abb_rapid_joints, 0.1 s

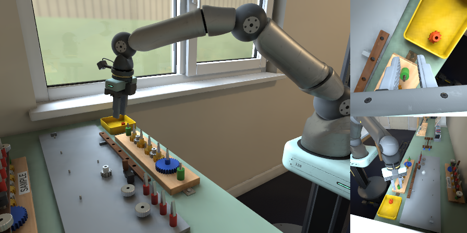R joints 29 47 -12 60 6 65 18, 598 -411 888, 9 -14 -99, -84 -55 0, 26. Torso joints 385. Camera 863 333 1143, -52 -79 -33, -84 55 0
MoveAbsJ [29.3,46.7,-11.8,59.8,5.7,64.8,18.2], vmax, fine, tool0;
g_MoveTo 25.7;
Set_torso [385.5];

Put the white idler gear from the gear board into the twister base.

MoveAbsJ [25.5,46.1,-10.5,60.4,4.7,65.1,17.3], vmax, fine, tool0;
